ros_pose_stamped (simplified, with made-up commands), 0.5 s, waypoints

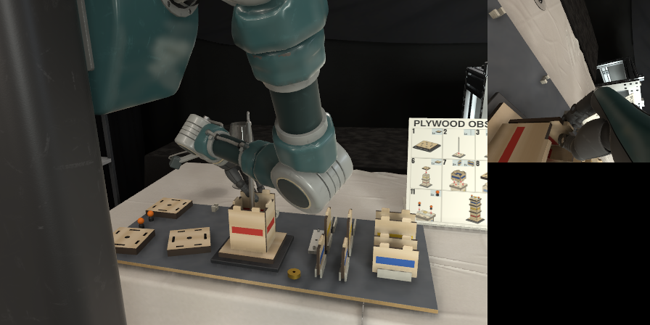R 518 -2 144, 2 -50 -87, 100 -6 6, 1, tips 15 37 124, 24 53 126, 6 55 125, -10 43 56, -22 42 51. Base. Camera -337 -289 498, 90 33 -29, 33 -94 -5
pose: {position: {x: 0.5175, y: -0.0023, z: 0.1440}, orientation: {x: 0.708, y: 0.657, z: -0.167, w: 0.198}}
gripper: {position: 0.0014}
thumb: {thumb_x: 0.0147, thumb_y: 0.0375, thumb_z: 0.1245}
index: {index_x: 0.0239, index_y: 0.0529, index_z: 0.1261}
middle: {middle_x: 0.0062, middle_y: 0.0548, middle_z: 0.1251}
ring: {ring_x: -0.0104, ring_y: 0.0431, ring_z: 0.0558}
little: {little_x: -0.0218, little_y: 0.0416, little_z: 0.0512}
base: {forward: 0.0000, left: 0.0000, turn_left: 0.000}

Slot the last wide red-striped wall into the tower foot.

pose: {position: {x: 0.5167, y: -0.0024, z: 0.1325}, orientation: {x: 0.708, y: 0.657, z: -0.167, w: 0.198}}
gripper: {position: 0.0000}
thumb: {thumb_x: 0.0174, thumb_y: 0.0503, thumb_z: 0.1204}
index: {index_x: 0.0220, index_y: 0.0452, index_z: 0.1233}
middle: {middle_x: 0.0063, middle_y: 0.0501, middle_z: 0.1225}
ring: {ring_x: -0.0102, ring_y: 0.0426, ring_z: 0.0559}
little: {little_x: -0.0214, little_y: 0.0416, little_z: 0.0512}
base: {forward: 0.0000, left: 0.0001, turn_left: 0.000}
